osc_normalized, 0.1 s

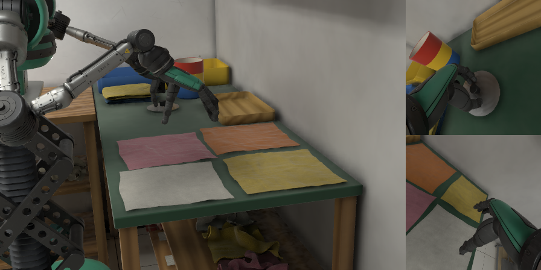R 441 -362 170, 0 0 -100, 100 0 0, 96, tips 15 -12 123, 21 106 124, 4 106 125, -13 107 122, -28 104 102. L 467 351 30, 0 -1 -100, -90 -44 0, 44, tips 15 -18 124, 23 -76 125, 7 -76 125, -10 -40 66, -21 -39 59. Base. Camera 227 -1599 533, 19 93 -31, 98 -21 -4

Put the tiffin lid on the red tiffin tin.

[0.000, 0.000, 0.000, 0.000, 0.000, 0.000, -1.00, 0.000, 0.000, 0.000, 0.000, 0.000, 0.000, 0.000, 0.000, 0.000, 0.000, 0.000, 0.000, 0.000, 0.000, 0.000, 0.000, 0.001, -0.002, 0.000, 0.000, 0.000, 0.34, 0.000, -0.035, 0.000, 0.000, 0.034, 0.000, 0.000, 0.034, 0.000, 0.000, 0.000, 0.000, 0.000, 0.000, 0.000, 0.000, 0.000, 0.000]
